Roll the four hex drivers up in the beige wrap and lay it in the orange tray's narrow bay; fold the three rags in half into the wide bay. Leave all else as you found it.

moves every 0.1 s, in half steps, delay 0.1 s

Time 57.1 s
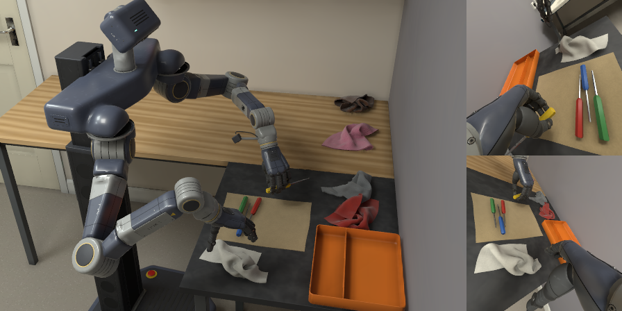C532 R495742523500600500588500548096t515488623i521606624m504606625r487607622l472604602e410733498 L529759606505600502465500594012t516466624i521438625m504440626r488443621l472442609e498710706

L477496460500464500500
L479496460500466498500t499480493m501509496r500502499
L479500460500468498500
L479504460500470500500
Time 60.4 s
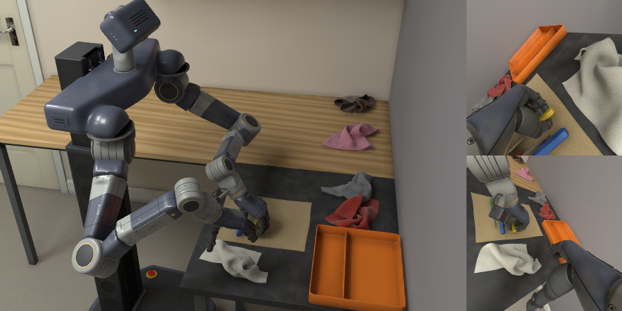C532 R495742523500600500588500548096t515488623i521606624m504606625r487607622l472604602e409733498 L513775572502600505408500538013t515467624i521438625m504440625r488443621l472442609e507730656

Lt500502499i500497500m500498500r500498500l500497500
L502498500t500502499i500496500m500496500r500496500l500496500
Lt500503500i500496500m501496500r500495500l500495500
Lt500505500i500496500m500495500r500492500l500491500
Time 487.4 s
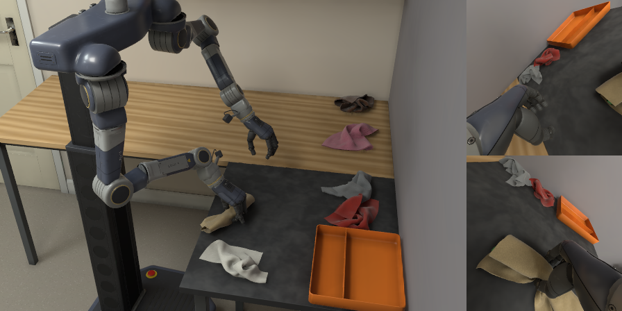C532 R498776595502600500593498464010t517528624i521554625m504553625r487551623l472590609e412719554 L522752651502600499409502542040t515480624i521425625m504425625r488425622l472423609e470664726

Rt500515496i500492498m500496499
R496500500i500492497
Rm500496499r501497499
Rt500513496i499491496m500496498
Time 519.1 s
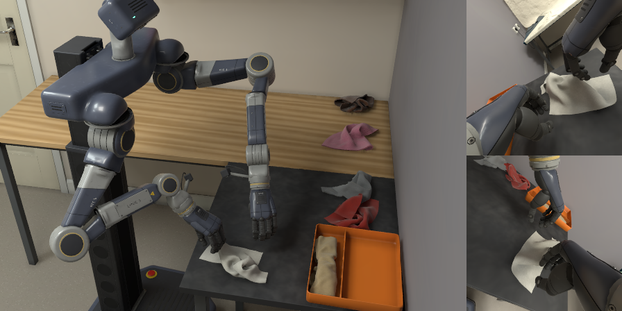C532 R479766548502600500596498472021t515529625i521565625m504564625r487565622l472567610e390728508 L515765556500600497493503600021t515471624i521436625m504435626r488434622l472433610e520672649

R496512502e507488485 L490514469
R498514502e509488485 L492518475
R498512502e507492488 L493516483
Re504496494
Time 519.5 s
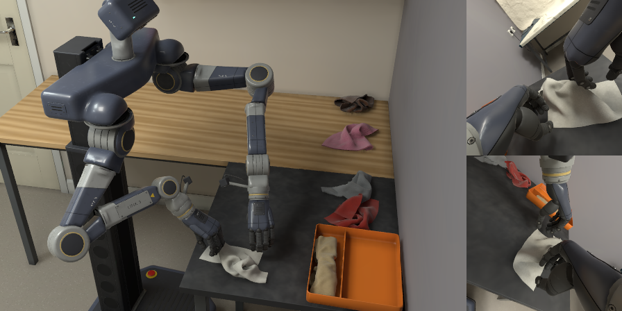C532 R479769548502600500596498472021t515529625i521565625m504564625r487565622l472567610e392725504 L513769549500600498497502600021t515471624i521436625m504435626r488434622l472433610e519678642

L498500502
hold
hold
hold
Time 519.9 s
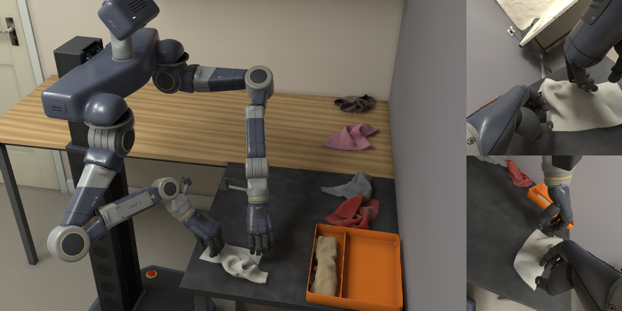C532 R479770548502600500596498472021t515529625i521565625m504564625r487565622l472567610e392724504 L512770548500600498497502600021t515471624i521436625m504435626r488434622l472433610e519678641

R500500502
R502500504
hold
hold
hold
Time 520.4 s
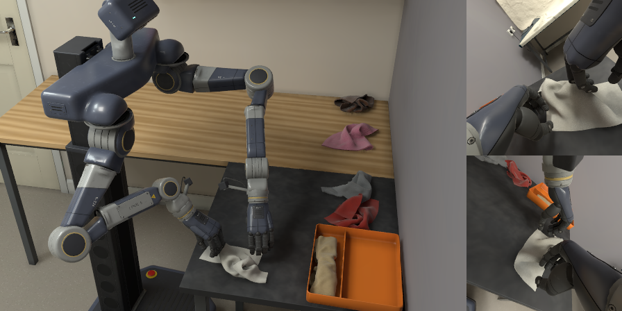C532 R479770548502600500596498472021t515529625i521565625m504564625r487565622l472567610e392725504 L512770548500600497497503600021t515471624i521436625m504435626r488434622l472433610e519678641

R496504502e502494494 L496506502
R494512502e507490488 L496512502
R496514502e509488487 L496514502
R498514502e511488487 L496514502
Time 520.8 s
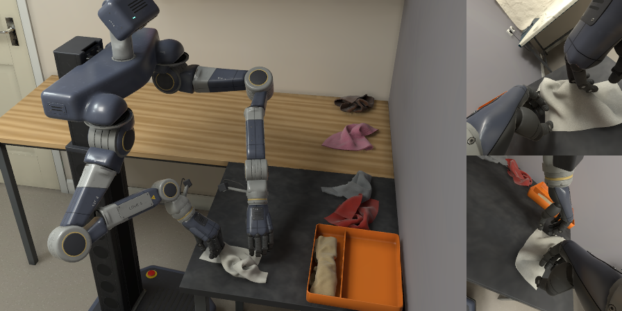C532 R478772548502600499596498472021t515529625i521565625m504564625r487565622l472567610e393724503 L512772548500600497497503600021t515471624i521436625m504435626r488434622l472433610e519679641

R498514502e511490487 L498514502
R496514502e511492489 L498514502
R498514502e513492489 L498514502
R498514502e513492491 L498514502
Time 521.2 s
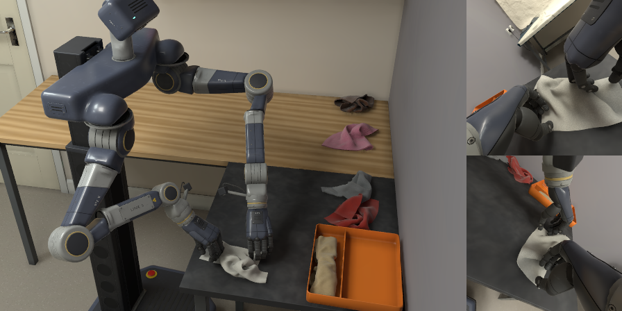C532 R478775548502600500596498472021t515529625i521565625m504564625r487565622l472567610e395721500 L512775547500600497497503600021t515471624i521436625m504435626r488434622l472433610e518681640

Re508494495
R498504502
Rt500499500
hold
Rt500504500i500496500m500496500r500495500l500495500 L500502504t500496501i500502501m500505500r500504500l500505500
Ri500495500m500495500r500494500l500494500 Lt500495500i500503501r500505500l500506500
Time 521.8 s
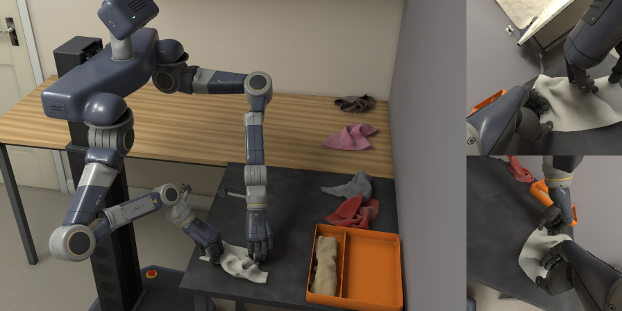C532 R478776548502600500596498472020t515529624i521565625m504564625r487565622l472567610e397720498 L512776547500600497497503600021t515471624i521436625m504435626r488434622l472433610e518683639

Rt500505500i500495500m500495500r500494500l500494500 Lt500495500i500504500m500506500r500505500l500506500
Rt501505500i500495500m500495500r500494500l500494500 Lt500494500i500506500m500506500r500505500l501506500
Rt501504500i500495500m500495500r500494500l500494500 Lt500495500i500506500m500506500r500505500l500506500
Rt500505500i500495500m500495500r500494500l500494500 Lt500495500i500506500m500506500r500505500l500506500
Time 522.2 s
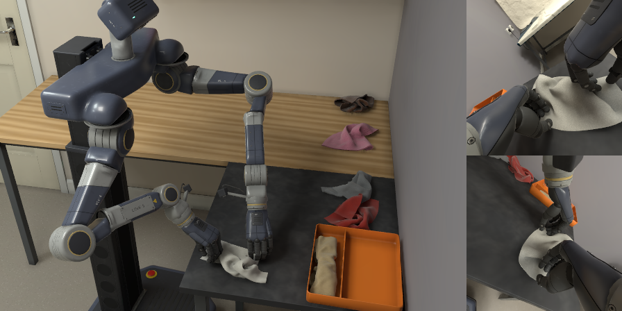C532 R478776548502600500596498472009t515534624i521559625m504559626r487558622l472560610e397720498 L512776548500600497497503600010t515466625i521440626m504442626r488440622l472440610e518683640

Rt500505500i500494500m500495500r500494499l500494500 Lt500494500i500507500m500506500r500505500l500506500
Rt500505500i500494500m500495500r500494499l500494499 Lt500494500i500507500m500506500r500505500l500506500
Rt500506500i500493499m500494500r500495500l501495499 Lt500493499i500508498m500506499r500505500l500505499
Rt500507500i500493498m500494500 Lt501492499r500505500
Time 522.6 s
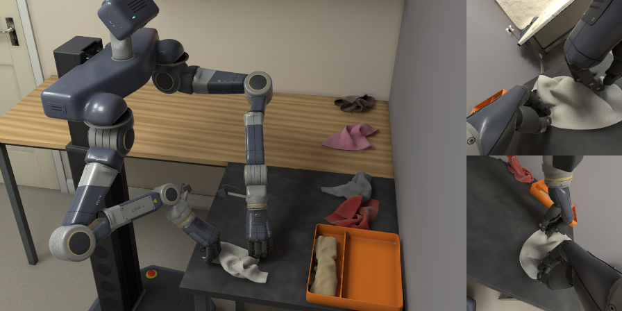C532 R478776548502600500596498472000t515538625i521554626m504552626r487550621l472552609e397720498 L512776547500600497497503600000t514461625i521447626m504450626r488447622l472448610e518683640

Rt501506498m500498498 Lt501493498i500503499m500502499r500505500
Rt502515495i499493497m500495497 Lt502486495i499507497m501504498
Rt502522491i498489496m500493496 Lt503478491i499512495m501506497
Rt502524490i498489495m501491496 Lt503477490i499513495m501507497
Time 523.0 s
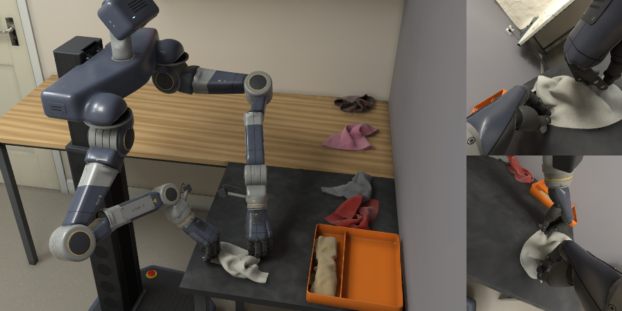C532 R478776548502600500596498472000t515540625i521548625m504552626r487547622l473549609e397720498 L512776547500600497497503600000t514460625i521449626m504452626r488452622l472451609e518683640

hold
Ri499488495
hold
hold
hold
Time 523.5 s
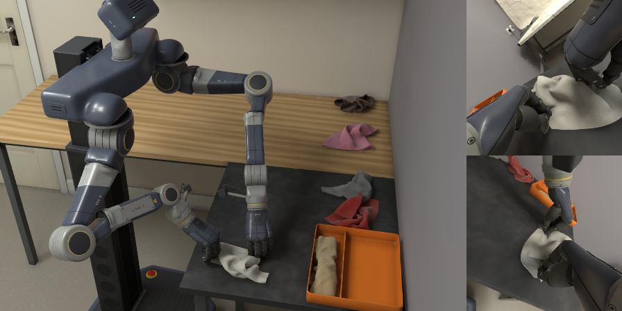C532 R478776548502600500596498472000t515541625i518549625m504552626r487547622l473549609e397720498 L512776547500600497497503600000t514454623i522450626m504453625r488453622l472451609e518683640

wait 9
R498492502 L500492504
R498482502 L500480504
R500474502 L502472504500498500500
R498468502 L502468506500496500500
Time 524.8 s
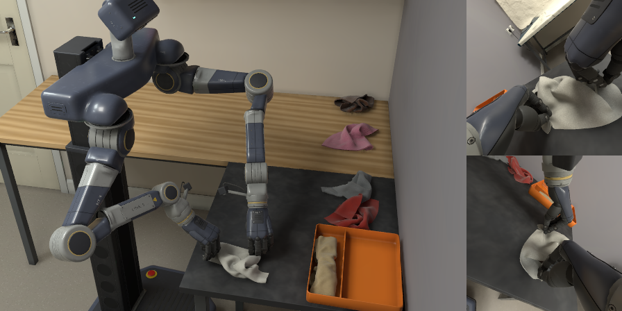C532 R478774548502600500596498472000t515541625i518549625m504552626r487547622l473549609e397720498 L512773548500600498497502600000t514454623i522450626m504453626r488453622l472451609e518681640

R498466500 L503466508500494500500
R500466498 L505466510500492500500e500462504
R502466496e503492490 L511464515500488500500e499456508
R502462494500498498500 L513462519500484502500e502468520
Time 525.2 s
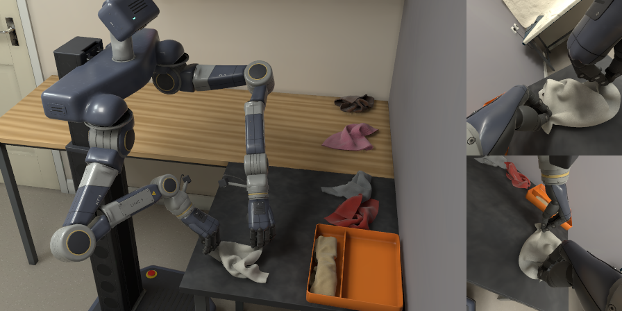C532 R478766547502600500596498472000t514541625i518549625m504552626r487547622l473549609e397719497 L514766549500600498491502600000t514454623i522450625m504453626r488453622l472451609e519674642

R503460492502496498500 L514460521500480502500e504478528
R505462490 L512462523500480502500e502478526
R505462490500498500500 L512462523498480500500e500474524
R507462490500496500500 L510462521500480500500t503482493e498470522
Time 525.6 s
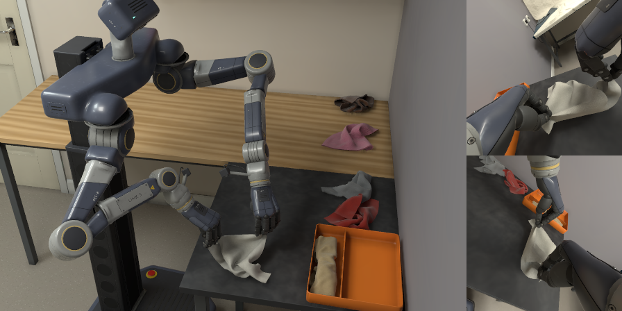C532 R480758545503600501597497474000t514541625i518549625m504552626r487547622l473549609e397715495 L517758554499600497477503597000t514454623i522450625m504453626r488453622l472451609e519668647

R507464488 L508464521500480502500
R509464489500498500500 L506464521500480502500
R511464487502496498500 L506464523500480500500i497512495
R513464485 L506466523500480500500
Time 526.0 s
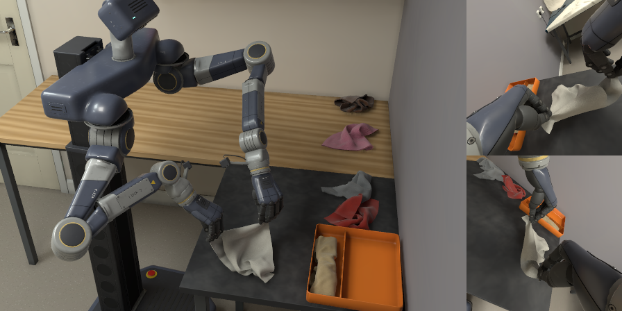C532 R481751542503600501597498476000t514541625i518549625m504552626r487547622l473549609e399712492 L519751557499600497464503593000t514453624i522450626m504453626r488453622l472451609e519662652

R515466483500496500500 L506466521498480500500
R517466483500496500500 L506466521498480500500e495476516
R519466483500496498500 L507466519500480500500i500514494
R521466484500496498500 L505466518500480502500
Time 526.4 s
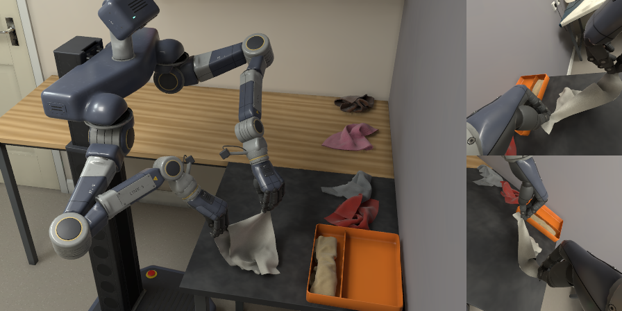C532 R486742538503600502598497479000t514541625i518549625m504552626r487547622l473549609e400707490 L521742562500600496448504585000t513454624i520449626m504452626r488453622l472451609e518657656

R521466486 L503466516500480502500
R521468486500496498500 L505466514500482500500i498513495
R521468486 L503468514498482500500t504482492
R521466486502496498500 L503468512498482500500
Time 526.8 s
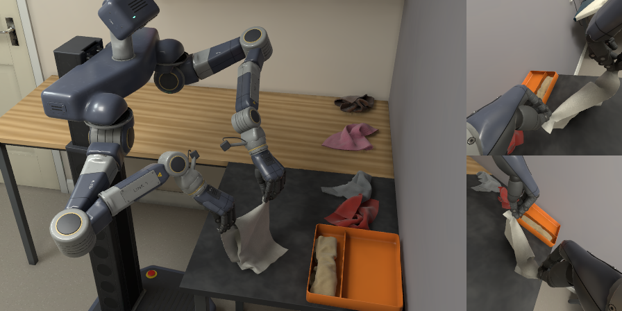C532 R490736535504600503598496482000t514541625i518549625m504552626r487547622l473549609e403702488 L522736565500600495437503578000t513454624i522450626m504452626r488453622l472451609e517652659

R521466486502496498500 L501468510498482500500e501504514
R521468486500496498500 L501468510498482500500e501506512
R523470486500496496500 L501470512496482498500e501506510
R525470486500496496500 L501468510496482498500e503510510
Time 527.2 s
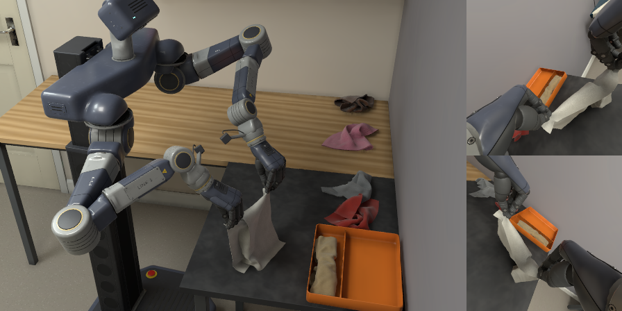C532 R496728531505600504599495486000t514541625i518549625m504552626r487547622l473549609e406698486 L523728567501600493426505567000t513454624i521450626m504452626r488453622l472451609e516651662

R525470486500498496500 L501470508498484498500e502506504
R525470486500498496500 L501472508498484498500e502506502
R527472488500496496500 L500472506498484498500e504510500
R529472488498496496500 L500474504498484498500e502506494
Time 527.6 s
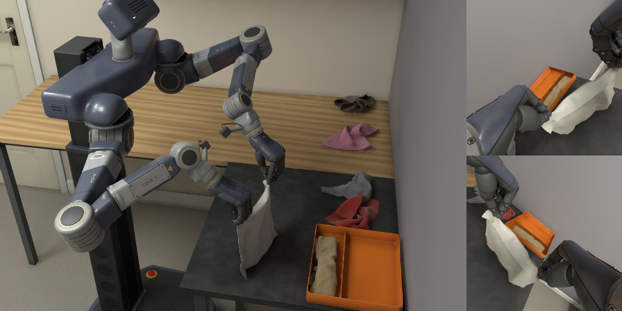C532 R502722527508600505599492488000t514541625i518549625m504552626r487547622l473549609e409695485 L524722568504600491418508557000t513454624i521450626m504452626r488453622l472451609e516652663

R529474490498496496500 L502476502498486496500
R529476490498498496500e522484496 L504476500498486496500
R531478490498498496500e522484496 L506476498498486496500e499496486
R533478490498498494500e522490498 L508478499498486494500e503504488
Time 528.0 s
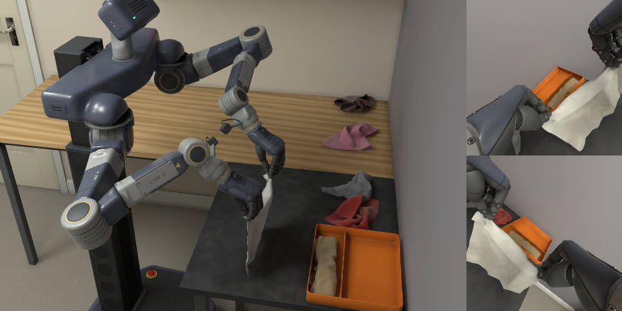C532 R509716524511599504599490490000t514541625i518549625m504552626r487547622l473549609e414692484 L525716568507599491412511547000t513454624i521450626m504452626r488453622l472451609e516652662

R533478490498496494500 L510480499498486494500e503508486
R533480490498496494500 L514480497498488494500e503508486
R533482490497498492500 L514480497498488494500m501507496e501502486
R533482492497498492500 L512484499498488494500
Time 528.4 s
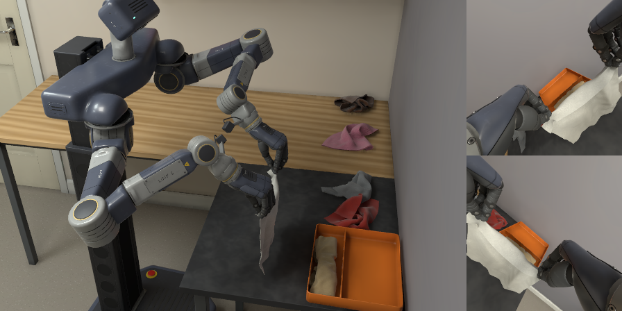C532 R517712522515599503599485493000t514541625i518549625m504552626r487547622l473549609e418690483 L528712567512599491409515538000t513454624i521450626m504452626r488453622l472451609e517653659

R518488497 L508490501
R504496500 L502496502500498498500
hold
L498498502
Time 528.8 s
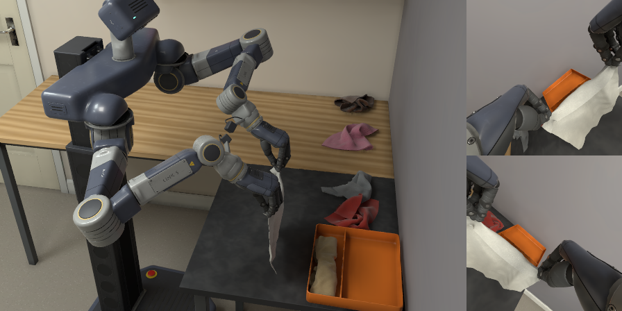C532 R521710521518598502598483494000t514541625i518549625m504552627r487547622l473549609e421689483 L530710567515598491407517534000t514454624i521450626m505452626r488453622l472451609e516652657

hold
hold
L500500504
hold
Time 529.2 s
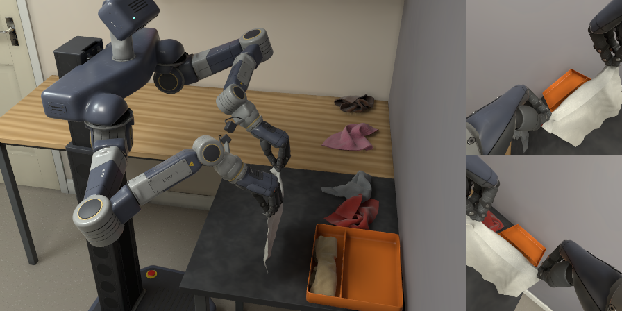C532 R521711520518598502598483494000t514541625i518549625m504552627r487547622l473549609e421690483 L530710567515598491407518534000t514454624i521450626m505452626r488453622l472451609e516652657

L500500504
hold
hold
hold
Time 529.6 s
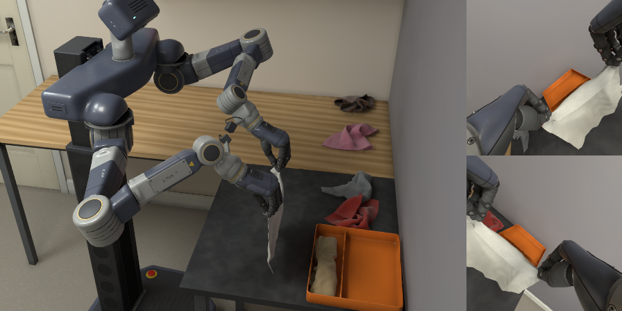C532 R521711521518598502598483494000t514541625i518549625m504552627r487547622l473549609e421690483 L530710567515598491407518534000t514454624i521450626m505452626r488453622l472451609e516652657

hold
hold
hold
hold
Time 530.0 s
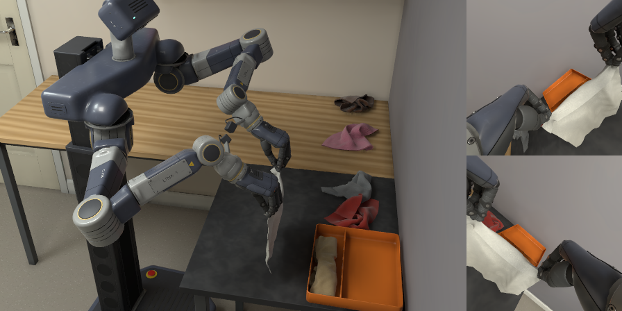C532 R521711521518598502598483494000t514541625i518549625m504552627r487547622l473549609e421690483 L530710567515598491407517534000t514454624i521450626m505452626r488453622l472451609e516652657

hold
hold
hold
hold
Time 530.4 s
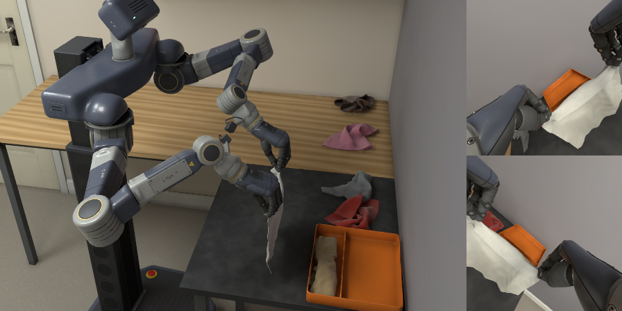C532 R521711521518598502598483494000t514541625i518549625m504552627r487547622l473549609e421690483 L530710567515598491407517534000t514454624i521450626m505452626r488453622l472451609e516652657

hold
hold
B501500500
B509500500
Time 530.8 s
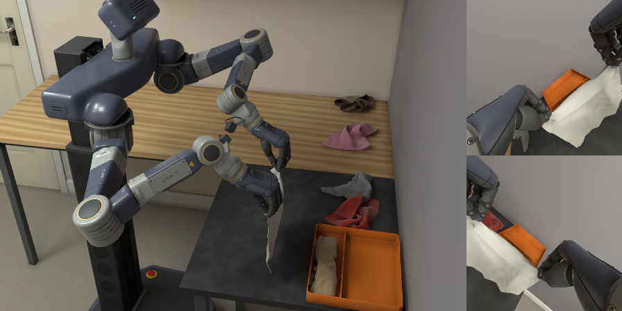C532 R521711521518598502598483494000t514541625i518549625m504552627r487547622l473549609e421690483 L530710567515598491407518534000t514454624i521450626m505452626r488453622l472451609e516652657

B522500500
B532500500
B536500500
B533500500
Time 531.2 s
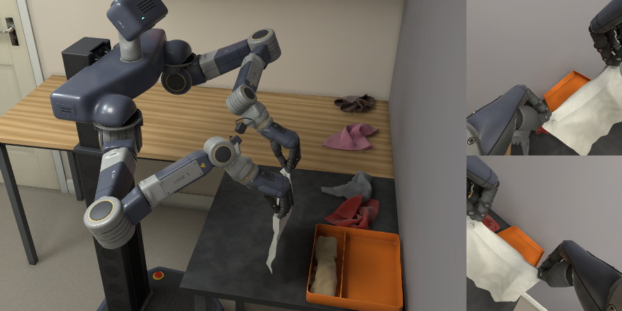C532 R527710518518598502598482494000t514541625i518549625m504552627r487547622l473549609e429690481 L537710565516598491408518534000t514454624i521450626m505452626r488453622l472451609e524653654

B523500500
hold
hold
hold
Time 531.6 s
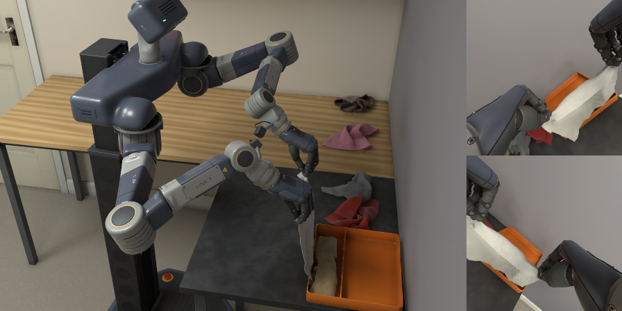C532 R539711515517598502598483494000t514541625i518549625m504552627r487547622l473549609e438690478 L549711562515598491407517534000t514454624i521450626m505452626r488453622l472451609e534652652

hold
hold
hold
hold
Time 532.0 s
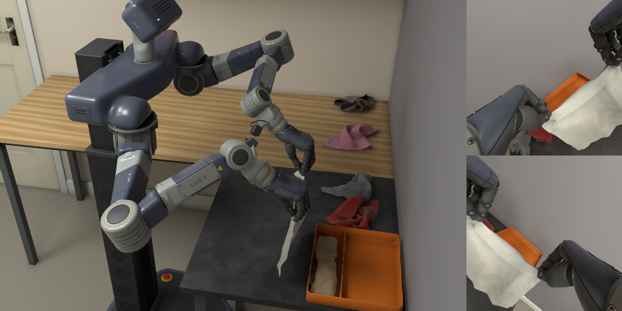C532 R538711515518598502598483494000t514541625i518549625m504552627r487547622l473549609e438690478 L548711562515598491407517534000t514454624i521450626m505452626r488453622l472451609e534652652

hold
hold
hold
hold
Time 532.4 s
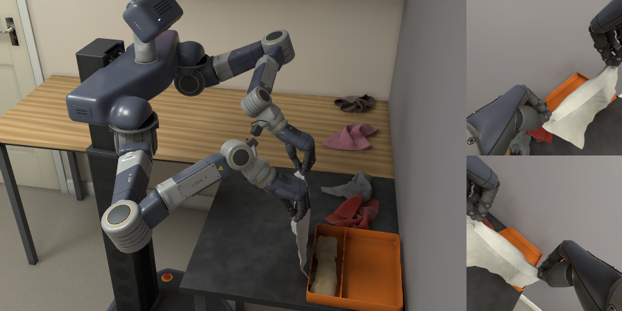C532 R538710515518598502598482494000t514541625i518549625m504552627r487547622l473549609e438690478 L547710562515598491407518534000t514454624i521450626m505452626r488453622l472451609e534652652

hold
hold
hold
hold
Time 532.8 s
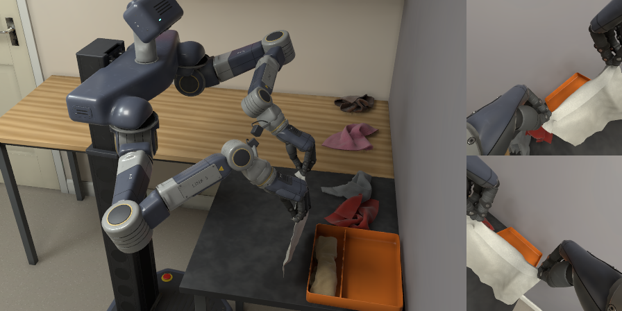C532 R538711515518598502598483494000t514541625i518549625m504552627r487547622l473549609e438690478 L548711562515598491407517534000t514454624i521450626m505452626r488453622l472451609e534652652

hold
hold
hold
hold
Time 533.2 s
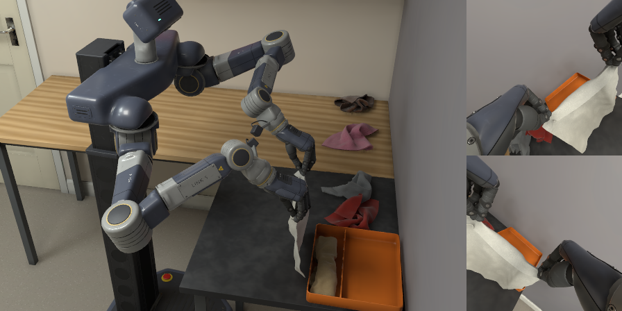C532 R538711515518598502598483494000t514541625i518549625m504552627r487547622l473549609e438690478 L547710562515598491407517534000t514454624i521450626m505452626r488453622l472451609e534652652

hold
hold
hold
hold
